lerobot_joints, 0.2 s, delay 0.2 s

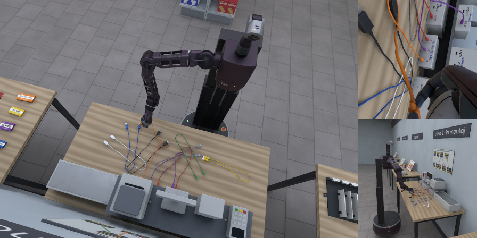R joints 46 82 -118 96 -61 -46 94, 341 -474 910, 46 -61 -65, 80 60 -1, 3, tips 15 26 91, 16 46 93, 6 38 53, -8 34 48, -18 34 43. Torso joints 834. Base. Camera 858 -183 2210, -43 -4 -90, -22 97 6
{"j1.pos": 45.5, "j2.pos": 81.5, "j3.pos": -118.0, "j4.pos": 96.3, "j5.pos": -61.5, "j6.pos": -46.3, "j7.pos": 94.1, "grip.pos": 3, "thumb_x.pos": 14.9, "thumb_y.pos": 26.3, "thumb_z.pos": 91.3, "index_x.pos": 15.7, "index_y.pos": 45.5, "index_z.pos": 92.8, "middle_x.pos": 5.7, "middle_y.pos": 37.6, "middle_z.pos": 53.4, "ring_x.pos": -8.1, "ring_y.pos": 34.0, "ring_z.pos": 48.3, "little_x.pos": -18.1, "little_y.pos": 34.0, "little_z.pos": 43.4, "t1.pos": 833.8, "forward.pos": 0.0, "left.pos": 0.0, "turn_left.pos": 0.0}

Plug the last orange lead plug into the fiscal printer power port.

{"j1.pos": 53.0, "j2.pos": 98.2, "j3.pos": -107.9, "j4.pos": 111.3, "j5.pos": -70.1, "j6.pos": -27.4, "j7.pos": 87.1, "grip.pos": 0, "thumb_x.pos": 18.2, "thumb_y.pos": 49.4, "thumb_z.pos": 74.7, "index_x.pos": 21.8, "index_y.pos": 21.8, "index_z.pos": 70.5, "middle_x.pos": 5.7, "middle_y.pos": 38.0, "middle_z.pos": 52.7, "ring_x.pos": -8.1, "ring_y.pos": 35.5, "ring_z.pos": 46.8, "little_x.pos": -18.1, "little_y.pos": 35.5, "little_z.pos": 43.0, "t1.pos": 833.8, "forward.pos": 0.0, "left.pos": 0.0, "turn_left.pos": 0.0}
